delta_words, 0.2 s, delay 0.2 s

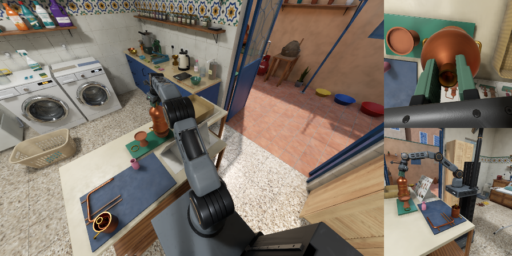R -241 489 693, -29 94 18, 54 0 84, 24. Base. Camera 1613, 0 72 70, 100 0 0

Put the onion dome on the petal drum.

R right 0 tipaway 0 open 22 B500500500
